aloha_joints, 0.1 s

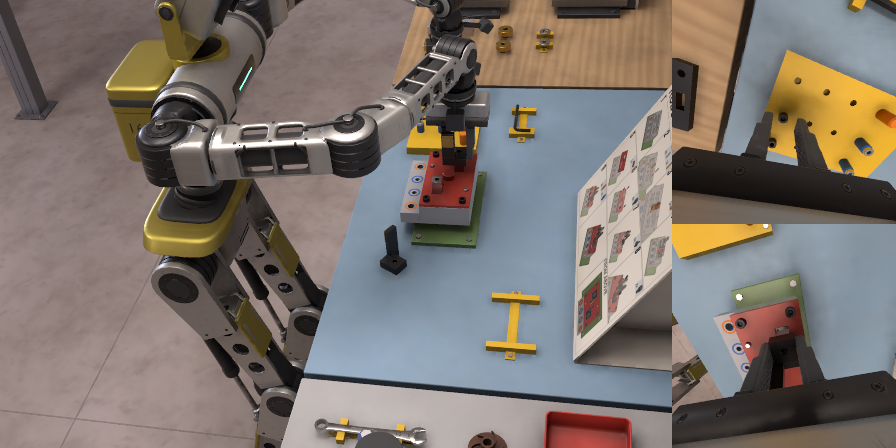R joints 90 -3 -88 64 -91 92 -23, 477 72 994, 0 0 -100, 100 0 0, 29. L joints 89 74 -99 100 -92 81 -145, 415 392 931, -1 0 -100, 14 -99 0, 28. Torso joints 440. Base. Camera 670 -1291 2017, -24 72 -65, 97 22 -12
[1.548, 1.283, -1.719, 1.747, -1.606, 1.409, -2.530, 0.26, 1.568, -0.055, -1.535, 1.116, -1.587, 1.598, -0.404, 0.27, 0.440, 0.000, 0.000, 0.000]

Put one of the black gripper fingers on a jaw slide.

[1.548, 1.283, -1.720, 1.747, -1.606, 1.409, -2.530, 0.26, 1.567, -0.058, -1.536, 1.107, -1.588, 1.597, -0.410, 0.18, 0.440, 0.000, 0.000, -0.001]
